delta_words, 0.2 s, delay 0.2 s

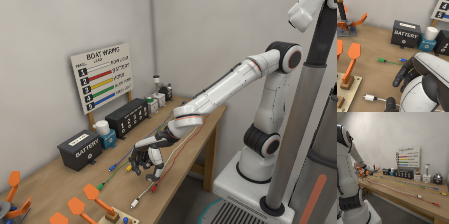R -108 558 553, -18 92 -34, -78 9 62, 15, tips 24 41 155, 25 92 156, 9 62 106, -14 57 94, -30 56 85. Base. Camera 1459, -1 46 89, 100 3 0

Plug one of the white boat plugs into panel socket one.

R left 8 down 12 near 21 tipaway 0 open 1t500500500i500500500m500500500r500500500l500500500 B500500500
